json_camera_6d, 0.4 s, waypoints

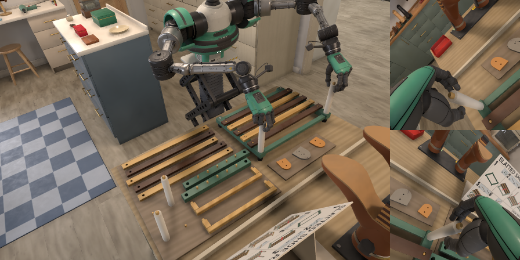R 254 -22 988, 10 75 65, 47 54 -70, 32, tips 15 23 124, 24 70 125, 6 70 125, -10 41 61, -21 40 56. L 591 -186 1125, 11 75 65, -37 -58 73, 32, tips 15 -24 124, 24 -71 125, 7 -70 125, -10 -41 61, -22 -41 55. Base. Camera 839, -11 -76 -65
{"right": {"position": [0.254, -0.022, 0.988], "rotation": [0.879, -0.375, 0.296, 0.467, 0.542, -0.699], "gripper": 0.032, "thumb": [0.015, 0.023, 0.124], "index": [0.024, 0.070, 0.125], "middle": [0.006, 0.070, 0.125], "ring": [-0.010, 0.041, 0.061], "little": [-0.021, 0.040, 0.056]}, "left": {"position": [0.591, -0.186, 1.125], "rotation": [-0.923, 0.321, -0.213, -0.369, -0.580, 0.726], "gripper": 0.032, "thumb": [0.015, -0.024, 0.124], "index": [0.024, -0.071, 0.125], "middle": [0.007, -0.070, 0.125], "ring": [-0.010, -0.041, 0.061], "little": [-0.022, -0.041, 0.055]}, "base": [0.000, 0.000, 0.000]}

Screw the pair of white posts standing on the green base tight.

{"right": {"position": [0.254, -0.021, 0.986], "rotation": [0.327, -0.645, 0.691, 0.939, 0.141, -0.312], "gripper": 0.032, "thumb": [0.016, 0.023, 0.124], "index": [0.024, 0.070, 0.125], "middle": [0.006, 0.071, 0.125], "ring": [-0.010, 0.040, 0.065], "little": [-0.021, 0.039, 0.059]}, "left": {"position": [0.592, -0.185, 1.122], "rotation": [-0.414, 0.631, -0.656, -0.904, -0.197, 0.380], "gripper": 0.032, "thumb": [0.015, -0.024, 0.124], "index": [0.024, -0.071, 0.125], "middle": [0.007, -0.071, 0.125], "ring": [-0.010, -0.039, 0.064], "little": [-0.021, -0.040, 0.059]}, "base": [0.000, 0.000, 0.000]}
